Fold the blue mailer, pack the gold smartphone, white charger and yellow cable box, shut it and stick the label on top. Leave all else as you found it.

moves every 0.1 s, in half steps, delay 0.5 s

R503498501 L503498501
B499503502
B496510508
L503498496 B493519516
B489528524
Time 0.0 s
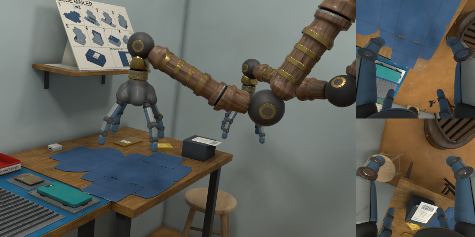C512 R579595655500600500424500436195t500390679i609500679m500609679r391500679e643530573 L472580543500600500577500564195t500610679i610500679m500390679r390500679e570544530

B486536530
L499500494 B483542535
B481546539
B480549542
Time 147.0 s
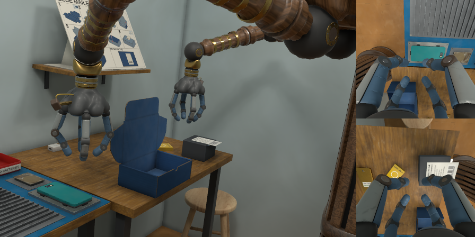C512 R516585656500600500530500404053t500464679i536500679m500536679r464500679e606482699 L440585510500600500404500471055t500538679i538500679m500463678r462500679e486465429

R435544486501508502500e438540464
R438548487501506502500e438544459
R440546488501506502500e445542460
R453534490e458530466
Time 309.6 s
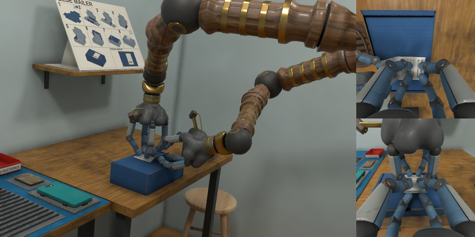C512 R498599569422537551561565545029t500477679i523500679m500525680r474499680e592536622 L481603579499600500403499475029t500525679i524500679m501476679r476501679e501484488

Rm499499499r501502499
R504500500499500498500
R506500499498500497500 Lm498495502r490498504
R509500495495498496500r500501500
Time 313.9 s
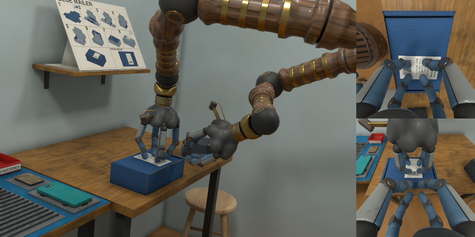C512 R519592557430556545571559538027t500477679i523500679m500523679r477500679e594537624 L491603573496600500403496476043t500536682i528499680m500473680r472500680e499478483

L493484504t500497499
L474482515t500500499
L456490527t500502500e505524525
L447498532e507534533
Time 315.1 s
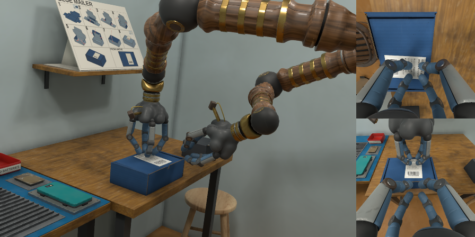C512 R519592557430556545571559538027t500477679i523500679m500523679r477500679e594536624 L481602579501600500403500475030t500524679i525500679m500475679r474500679e500484488

R500500500
Rt500499500i501500500m500501500r499500500 Lt500505502i502499500m499499500r497502502
R509494511498500497500t500493500i507500500m500507500r493500500 L502510496t500512502i508499500m499492500r490502502
R517486527495500491500t500488500i512500500m500512500r487500500 L502502496t500520502i515499500m498484500r482502502
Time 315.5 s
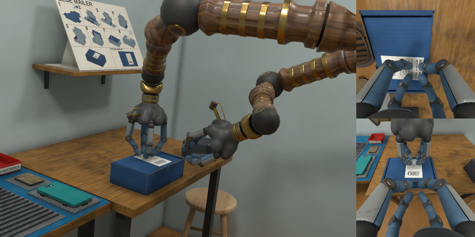C512 R519592557430555545571559538027t500477679i523500679m500523679r477500679e594536624 L480603579500600500403500475028t500523678i525500679m500475679r476499678e501485488

R530476552491500484500t500485500i515500500m500515500r485500500 L501486486t500524502i519499500m499480500r477501502
R543466572487500477500e569472578 L500468472t500521501i511500500m500488500r478500501e493474476
R552460583486500476500e587468584 L497452446501500502500t500505500i503500501m501497501r492499500e489454451
R554460587485500474500r497500500 L497446421502500503500t500495499i498501500r502499499e485444426
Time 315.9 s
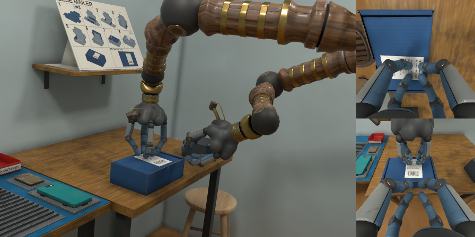C512 R519592557430556544571559538028t500476679i523500679m500524679r477500679e594537624 L480603580500600500403500475029t500524678i525500679m501475678r476500678e501485488

R551460586485502474500 L495446406502500503500t500491499m500503500r507499499e488444413
R547462584485502474500 L494448400502500503500t500494500r506500500e492448408
R539470570488500479500 L490452400502500503500e496454408
R529478552491500484500 L487458399502500503500e502456409
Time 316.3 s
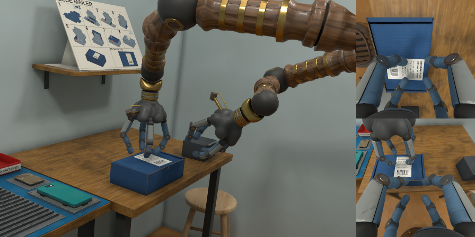C512 R526587570438568540579551534058t500461679i538500679m500538679r462500679e603532636 L480599575499600500403499475072t500549679i542499678m499457678r454501679e500482485

R518488529495502491500 L486468398502500503500e504470406
R506494510498502497500 L484474394503500505500e504494390
L481476393503500505500e510496391
L479478394503500505500e517490396
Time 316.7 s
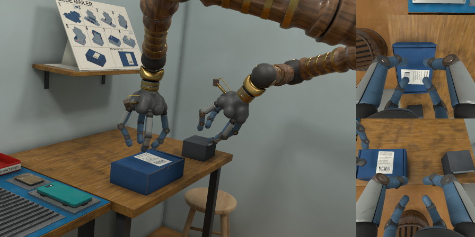C512 R537579588452582531587539529060t500460679i539500679m500540679r460500679e624523652 L478588555495600502403496475061t500540679i540500679m500460679r459500679e497468466

L486480414503500505500e515508409
L492486438e511518430
L496492468
L499496489500500500500
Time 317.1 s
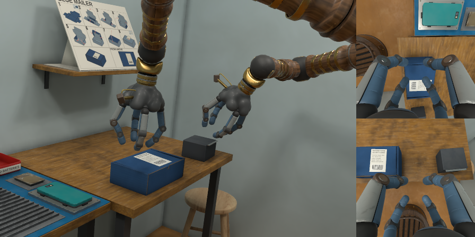C512 R541578593457586528589536527060t500460679i539500679m500540679r460500679e632519657 L474581533491599505403493475060t500540679i540500679m500460679r460500679e498459443

hold
hold
hold
hold
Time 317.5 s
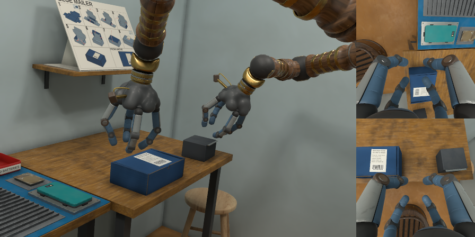C512 R541577593457586529589535527060t500460679i539500679m500540679r460500679e632519657 L471577515488599507404490475060t500540679i540500679m500460679r460500679e502459422

hold
R504498500
hold
hold
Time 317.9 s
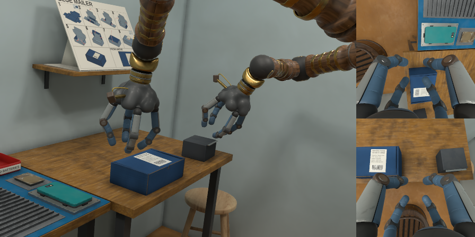C512 R541578593457586529589535527060t500460679i539500679m500540679r460500679e632519657 L470577515488599507404490475060t500540679i540500679m500460679r460500679e503459420

hold
hold
hold
hold
hold
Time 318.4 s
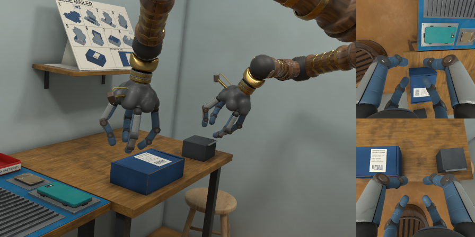C512 R541577593457586529589535527060t500460679i539500679m500540679r460500679e632519657 L470577515488599507404490475060t500540679i540500679m500460679r460500679e503459420

hold
hold
hold
hold
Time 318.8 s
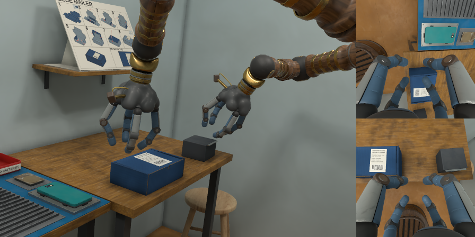C512 R541577593457586529589535527060t500460679i539500679m500540679r460500679e632519657 L470577515488599507404490475060t500540679i540500679m500460679r460500679e503459420

hold
hold
hold
hold
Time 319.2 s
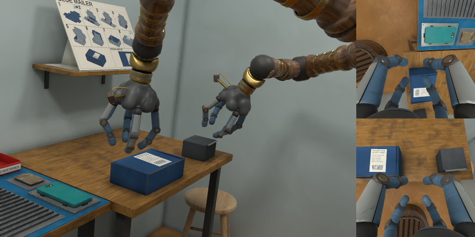C512 R541577593457586529589535527060t500460679i539500679m500540679r460500679e632519657 L470577515488599507404490475060t500540679i540500679m500460679r460500679e503459420

done
